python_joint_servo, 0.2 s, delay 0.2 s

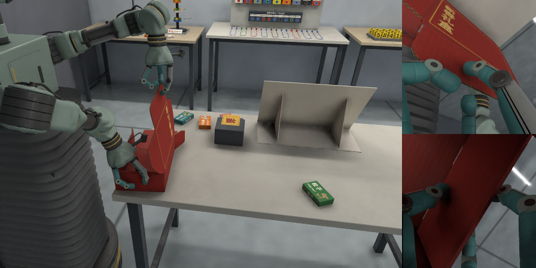R joints 102 29 -127 122 -145 68 -10, 490 -120 825, 40 7 -91, 16 -99 0, 42, tips 0 -34 147, 23 15 146, -22 13 146. L joints 107 21 -85 85 -114 114 14, 537 55 1072, 8 -13 -99, 96 -24 11, 10, tips 0 0 146, 17 -10 109, -17 -10 109. Torso joints 316. Base. Camera 808 -880 1469, -12 86 -50, 99 15 1
right.servo_j([1.788, 0.498, -2.222, 2.130, -2.527, 1.188, -0.176])
right.gripper.move(0.042)
right.move_thumb(0.000, -0.034, 0.147)
right.move_index(0.023, 0.015, 0.146)
right.move_middle(-0.022, 0.013, 0.146)
left.servo_j([1.863, 0.369, -1.492, 1.483, -1.988, 1.985, 0.242])
left.gripper.move(0.010)
left.move_thumb(0.000, 0.000, 0.146)
left.move_index(0.017, -0.010, 0.109)
left.move_middle(-0.017, -0.010, 0.109)
torso.move(0.316)
base.move(0.000, 0.000, 0.000)

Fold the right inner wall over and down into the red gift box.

right.servo_j([1.785, 0.496, -2.220, 2.124, -2.527, 1.190, -0.172])
right.gripper.move(0.023)
right.move_thumb(0.000, -0.024, 0.144)
right.move_index(0.013, 0.008, 0.143)
right.move_middle(-0.014, 0.007, 0.144)
left.servo_j([1.862, 0.393, -1.470, 1.575, -1.985, 1.988, 0.312])
left.gripper.move(0.009)
left.move_thumb(0.000, 0.000, 0.147)
left.move_index(0.016, -0.009, 0.109)
left.move_middle(-0.016, -0.009, 0.109)
